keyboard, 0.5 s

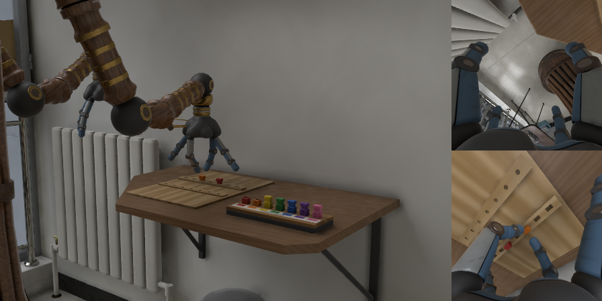R -83 369 1828, 0 100 0, 62 0 79, 24, tips 0 -22 179, 146 0 158, 0 22 179, -146 0 158. L -455 257 1986, 0 100 0, 88 0 -48, 195, tips 0 110 179, 110 0 179, 0 -110 179, -110 0 179. Camera 432, 0 17 99, 100 0 0

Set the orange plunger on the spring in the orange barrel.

R> f21 x10 thumb 0 5 0 middle 0 -5 0
